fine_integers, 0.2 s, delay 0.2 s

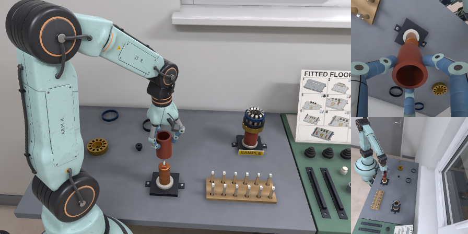R 269 -207 1079, 1 0 -100, 0 100 0, 48, tips 0 -31 146, 28 16 146, -27 16 146. Base. Camera -472 -295 1755, 78 5 -62, 6 -100 -1
26929,-20671,107935,21,31308,4,4768,0,-3148,14590,2832,1601,14593,-2719,1590,14560,0,0,0

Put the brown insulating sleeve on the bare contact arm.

26025,-20630,104319,5,31378,29,3321,0,-1662,14044,982,359,13792,-874,649,13782,-4,-9,0
